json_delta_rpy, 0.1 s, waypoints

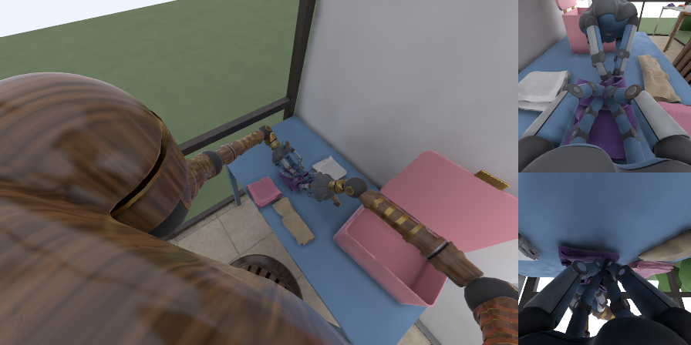R 581 109 843, 6 64 -76, -66 60 46, 0, tips 0 -13 182, 9 -2 183, -1 7 182, -14 1 182. L 623 169 855, -26 -92 -30, -74 -1 67, 8, tips 0 14 179, 17 1 180, 1 -14 177, -16 1 178. Base. Head 35 58. Camera 94 41 1684, 43 30 -85, 57 -82 0

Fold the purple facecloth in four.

{"right": {"position": {"x": 0.7, "y": -4.4, "z": 4.0}, "rotation": {"roll": -1.1, "pitch": -0.1, "yaw": 2.0}, "thumb": {"thumb_x": 0.0, "thumb_y": 14.6, "thumb_z": -7.8}, "index": {"index_x": -19.1, "index_y": 1.7, "index_z": -9.9}, "middle": {"middle_x": 1.7, "middle_y": -17.2, "middle_z": -9.7}, "ring": {"ring_x": 19.2, "ring_y": -0.8, "ring_z": -10.3}}, "left": {"position": {"x": 0.3, "y": 0.6, "z": 0.0}, "rotation": {"roll": -0.1, "pitch": 0.0, "yaw": 0.0}, "grip": 0.00, "thumb": {"thumb_x": 0.0, "thumb_y": -8.7, "thumb_z": -4.7}, "index": {"index_x": -13.1, "index_y": -0.2, "index_z": -6.9}, "middle": {"middle_x": -0.8, "middle_y": 9.3, "middle_z": -4.8}, "ring": {"ring_x": 10.7, "ring_y": -0.8, "ring_z": -5.4}}, "base": {"forward": 0.2, "left": 0.0, "turn_left": 0.0}, "head": {"pan": -0.1, "tilt": 0.0}}
